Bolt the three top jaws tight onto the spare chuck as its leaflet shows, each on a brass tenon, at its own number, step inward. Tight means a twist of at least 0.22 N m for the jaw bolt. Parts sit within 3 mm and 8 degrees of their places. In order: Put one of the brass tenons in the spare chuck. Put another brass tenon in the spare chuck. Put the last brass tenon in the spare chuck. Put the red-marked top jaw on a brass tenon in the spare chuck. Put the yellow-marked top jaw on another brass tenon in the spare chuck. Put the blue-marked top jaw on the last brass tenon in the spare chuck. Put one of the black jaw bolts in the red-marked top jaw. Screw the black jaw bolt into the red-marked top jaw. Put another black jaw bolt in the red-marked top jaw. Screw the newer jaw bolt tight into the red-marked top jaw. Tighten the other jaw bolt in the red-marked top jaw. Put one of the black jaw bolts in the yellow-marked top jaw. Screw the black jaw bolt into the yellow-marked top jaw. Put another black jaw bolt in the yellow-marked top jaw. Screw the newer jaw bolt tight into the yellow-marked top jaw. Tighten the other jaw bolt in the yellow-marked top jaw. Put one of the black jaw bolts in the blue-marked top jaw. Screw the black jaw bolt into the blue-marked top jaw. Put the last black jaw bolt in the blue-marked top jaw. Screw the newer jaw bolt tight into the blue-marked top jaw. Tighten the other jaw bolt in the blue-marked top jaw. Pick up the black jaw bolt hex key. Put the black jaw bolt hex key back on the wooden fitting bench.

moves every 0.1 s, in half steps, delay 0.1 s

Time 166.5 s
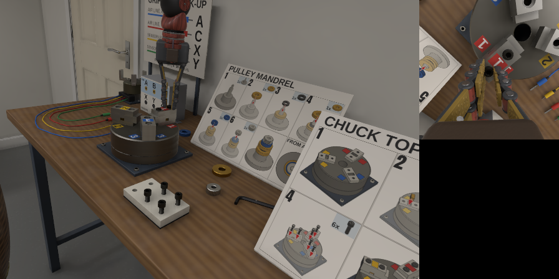C524 R476563458500600500400500500013e412437397

R498500500500522500500
R498500500500432500500
R499500498500390500500
R497502497500382500500
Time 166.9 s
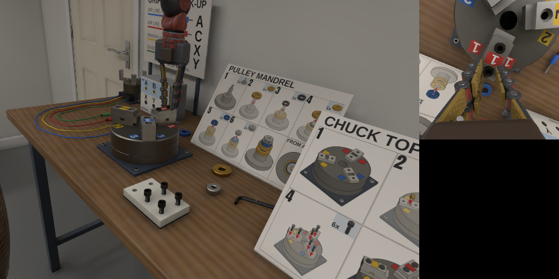C524 R476563458500600500402500518022e412437397

R497500495500380500500
R495500495500380502500
R497500495500380500500
R499500498500380500500
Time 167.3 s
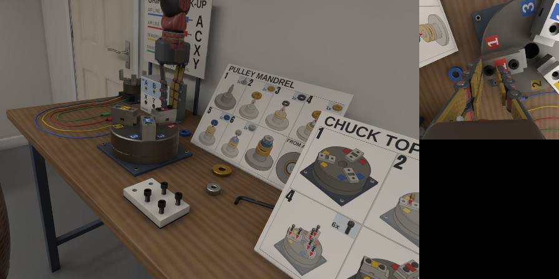C524 R476563458500600500424500435022e412437397

R499500498500380500500
R496500499500380502500
R494500499500380500500
R497500497500380500500
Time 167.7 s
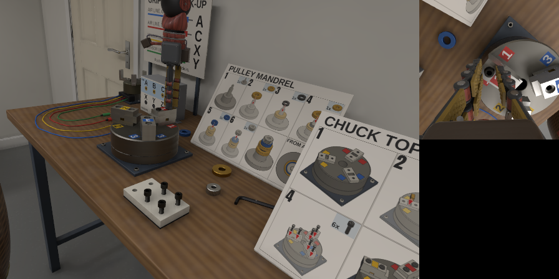C524 R477563458500600500504500400022e412437397

R497500497500380500500
R498500500500382500500
R498500500500382500500
R498500500500380500500
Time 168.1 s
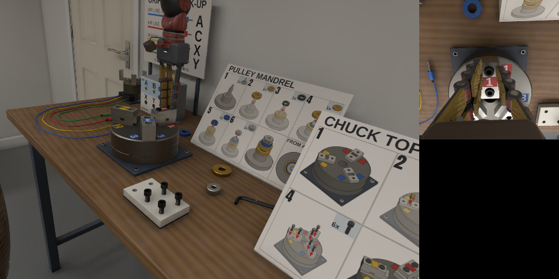C524 R476563458500600500580500440023e412437397

R500500502500380500500
R498500501500380500500
R496500501500380500500
R496500501500380500500
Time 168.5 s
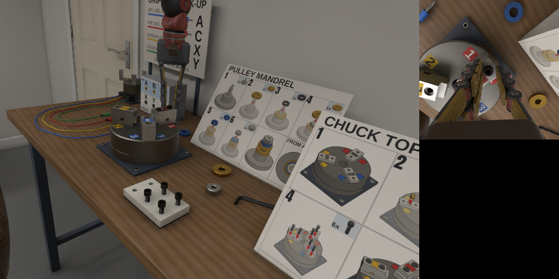C524 R477563458500600500593500536022e412437397

R496500501500380500500
R497500497500380500478
R497500495500382500500
R497500497500388500500
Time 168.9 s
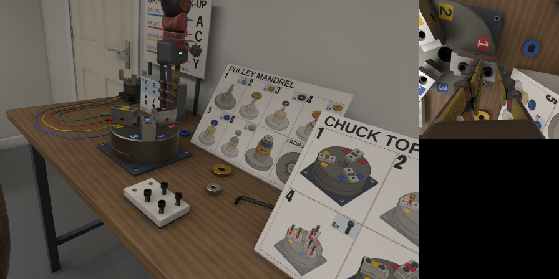C524 R477563458500600500540500592022e412437397

R494500499500430500500
R494500499500474500500
hold
hold
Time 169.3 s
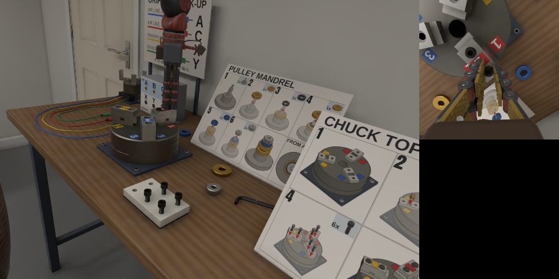C524 R476563458500600500487500599014e412437397

hold
hold
R496498499500552500500
R496496499500602500500
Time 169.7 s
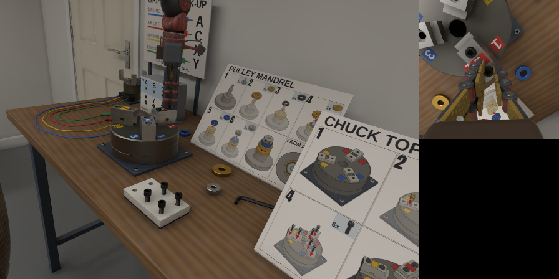C524 R476563458500600500491500600013e412438397

R497496497500620500500
R497496497500620498500
R497496497500620498500
R496496499500622500500
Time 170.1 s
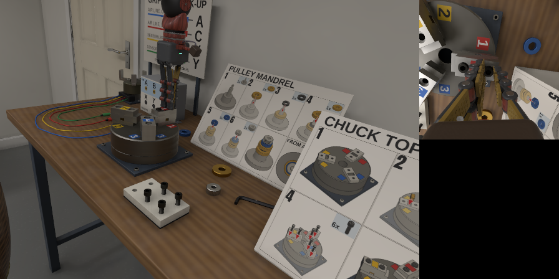C524 R477564458500600500563500578013e412437397

R496498499500622500500
R496498499500620500500
R496498499500620500500
R496498499500622498500
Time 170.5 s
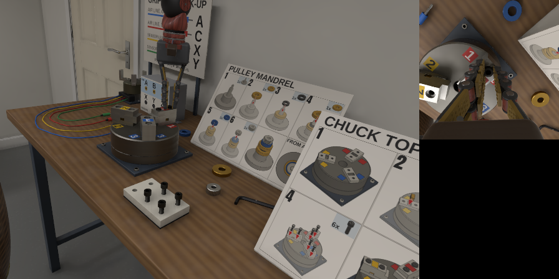C524 R477564458500600500600500499013e412437397

R496498499500622498500
R496498499500620500500
R496498499500620500500
R496498499500622500500
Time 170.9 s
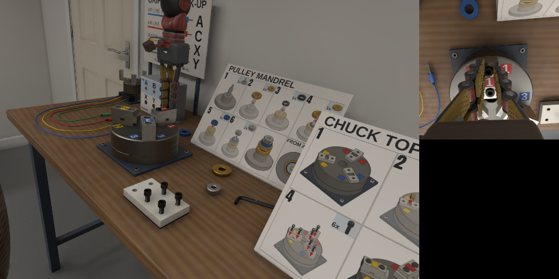C524 R477564458500600500553500415013e412437397

R496498499500622500500
R496498501500620498500
R498498501500620498500
R498498501500622500500
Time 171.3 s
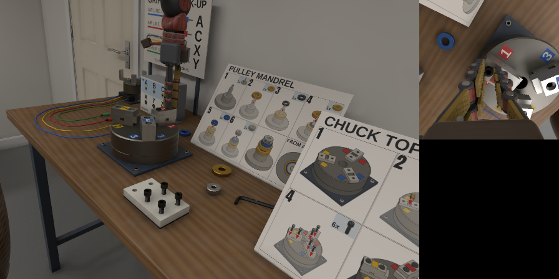C524 R476564458500600500478500403013e412437397

R498498500500622500500
R498498500500620498500
R498498500500620498500
R498498500500620498510
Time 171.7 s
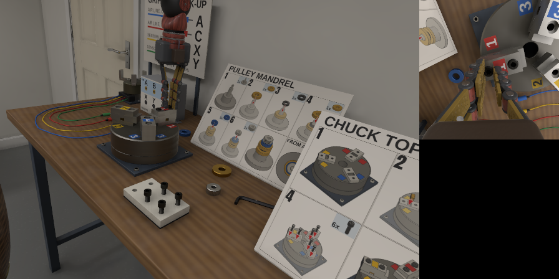C524 R476564458500600500406500467013e412437397

R498498500500620498509
R498498500500604498500
R498498500500522500500
R497498497500432500500
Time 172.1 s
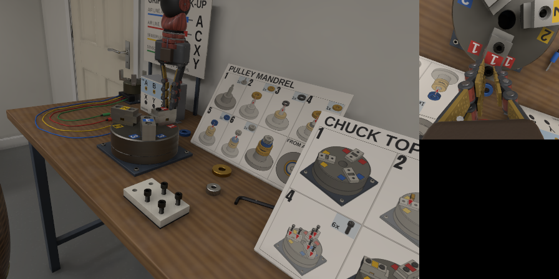C524 R476563458500600500408500539015e412437397

R499500498500388500500
R498500500500380500500
R498500501500380500500
R496500499500380500500
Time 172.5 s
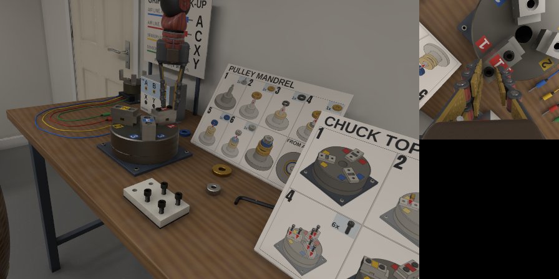C524 R476563458500600500407500463022e412437397

R497500497500380500500
R499500496500380500500
R501500496500380500500
R499500498500380502500
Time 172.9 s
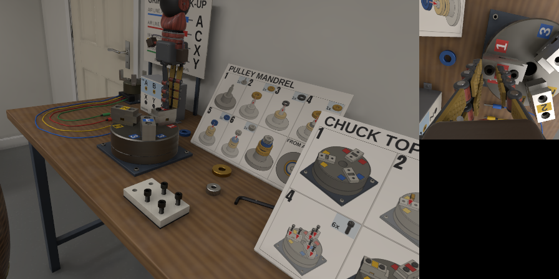C524 R476563458500600500471500404022e412437397

R497500497500380500500
R495500497500382500500
R495498497500382500500
R498498500500380500500
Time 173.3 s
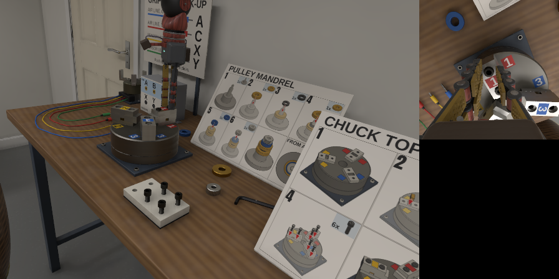C524 R477563458500600500547500411022e412437397

R498498500500380500500
R498498501500380500500
R498498501500380500500
R498498501500380500500
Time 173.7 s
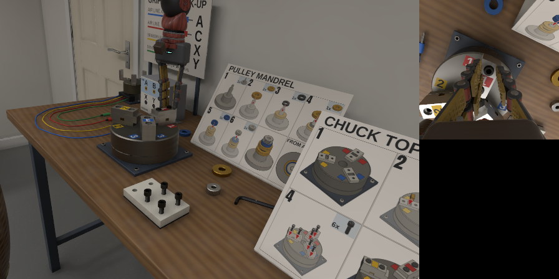C524 R476563458500600500600500492022e412437397

R498498500500380500500
R498498500500382500500
R496498499500382500500
R496498499500380500478
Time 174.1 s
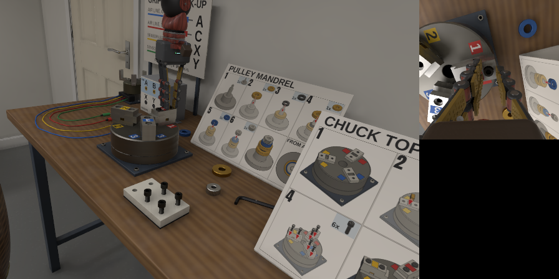C524 R477563458500600500576500565022e412438397

R496498499500380500500
R494498499500388500500
R494498499500430500500
R496498499500476500500
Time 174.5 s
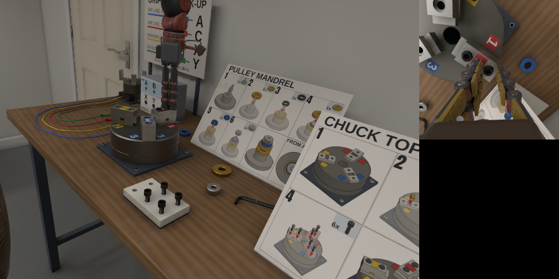C524 R476563458500600500492500600017e412437397

hold
hold
hold
hold
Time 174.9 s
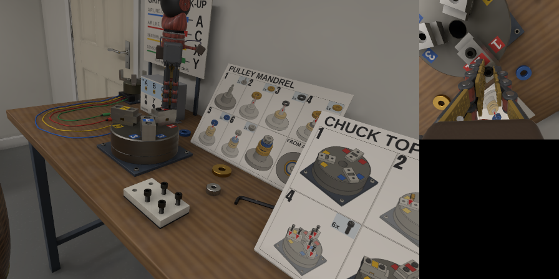C524 R476564458500600500488500599013e412438397

R499496498500550500500
R499496498500598500500
R499496498500618498500
R499496498500618498500
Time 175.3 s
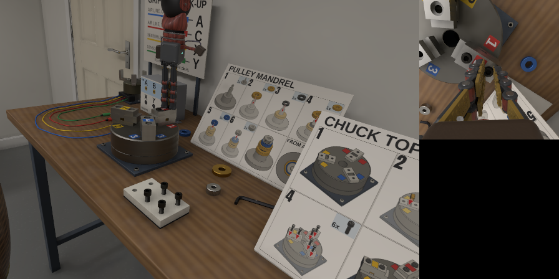C524 R476564458500600500524500597013e412438397

R499496498500618500500
R499496498500620500500
R497496497500620500500
R497496497500620500500
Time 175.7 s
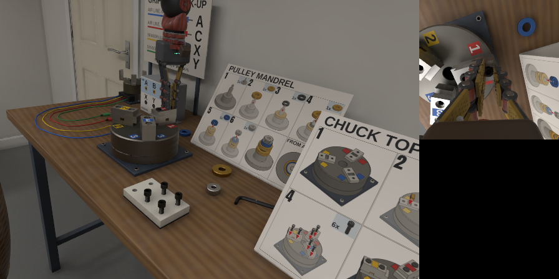C524 R477564458500600500591500542013e412437397

R497496497500620500500
R496496499500620500500
R496496499500620500500
R496496499500618500500
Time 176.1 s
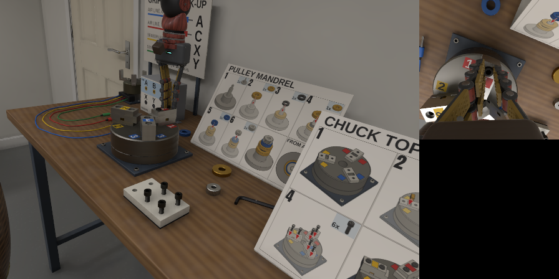C524 R477564458500600500589500455013e412437397

R496496499500618500500
R496498499500620500500
R496498499500620500500
R496498499500620500500
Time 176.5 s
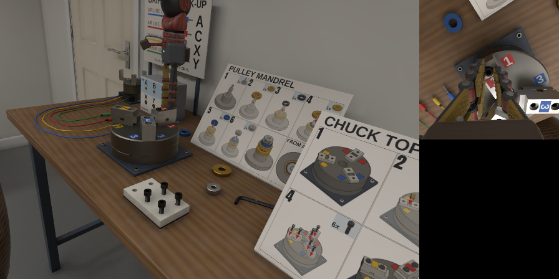C524 R476564458500600500510500401013e412437397

R496498499500620500500
R496498499500620498500
R498498500500620500500
R496498499500620500500
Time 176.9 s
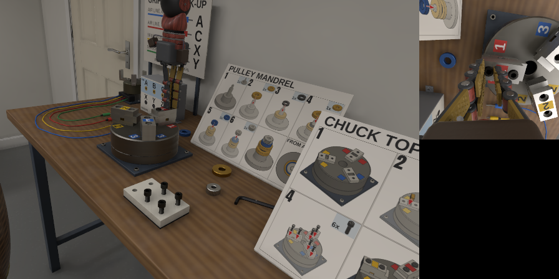C524 R476564458500600500437500422014e412437397

R496498499500620500500
R498498500500620500512
R498498500498620500500
R498498500500612500500
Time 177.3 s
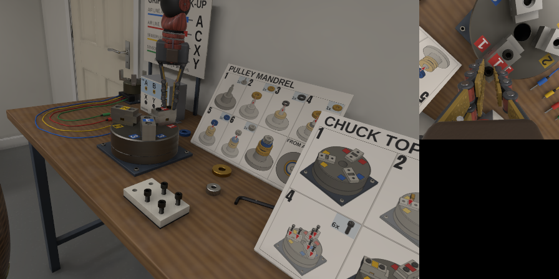C524 R476564458500600500400500500014e412437397

R498498500500570498500
R496498499500526500500
hold
R497500497
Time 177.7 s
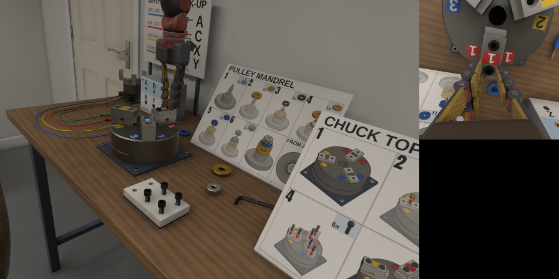C524 R476563458500600500415500552025e412437397

hold
hold
R496482493
R497468485500494500500
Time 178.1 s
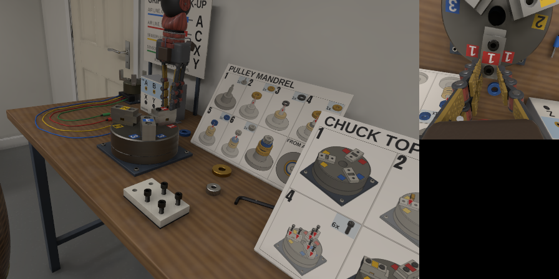C524 R476563458500600500415500552026e412437397

R502466457500476498500
R503478427500452500500
R504488415500428500500
R506496415500410500500
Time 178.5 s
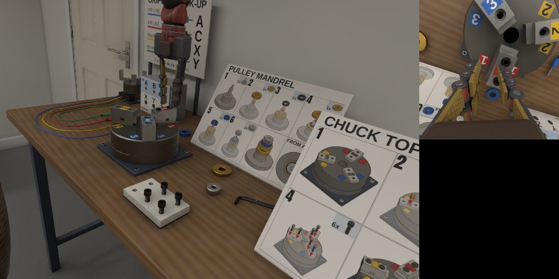C524 R477558447500600500404500529026e410433391

R506500417500404500500
R503500418498402501500
R503498418498402500500
R504498417498402500500
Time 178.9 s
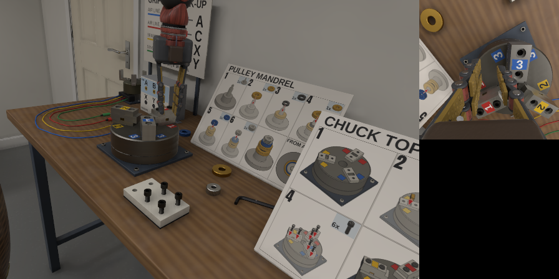C524 R479559427500600501413501451026e408428380

R504498415498404500500
R506500415500404500500
R506500417500402500500
R506502417498402500500
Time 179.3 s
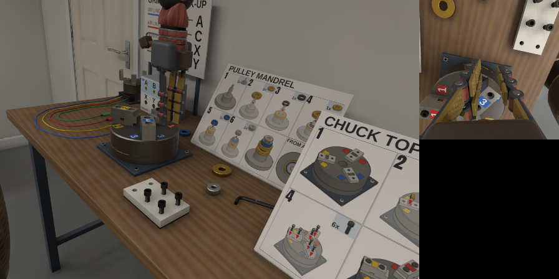C524 R481559411500600501459501409026e407426373

R506506417498402500500
R503514418498402500500
R502526424498404500500
R504534433498412500500
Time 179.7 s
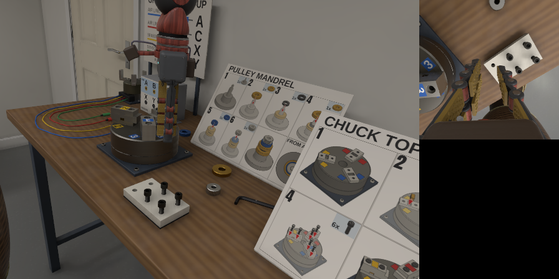C524 R483563391500600501539501408026e408426365

R502546449498436500500
R500554465498462500500
R498548481
R498532491500496498500
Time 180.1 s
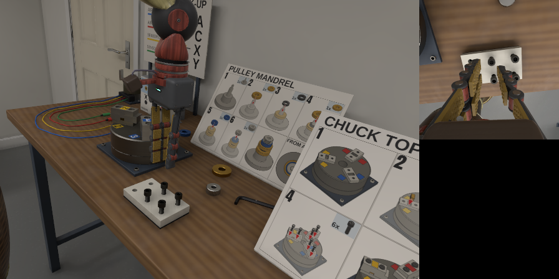C524 R484573383499600500567501425026e413429364

R497514497
hold
hold
hold
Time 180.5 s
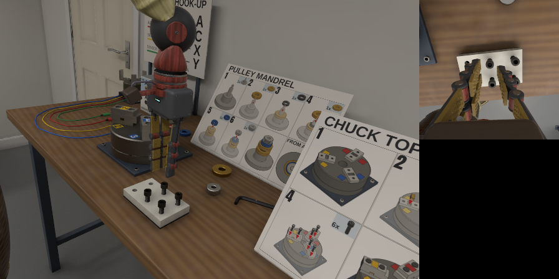C524 R484576383500600500567500426026e415431364

hold
R499508498
R499520498
R499532498
R500532498
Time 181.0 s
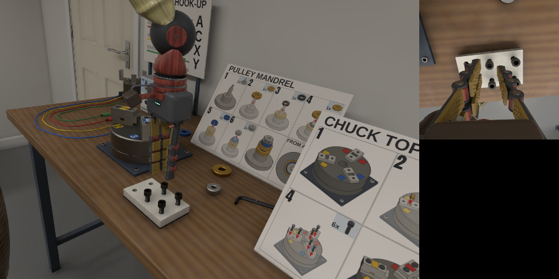C524 R484579383500600500567500426026e416432364

R499526498
R498514500499500498474
R496506499
R496502499500500500500
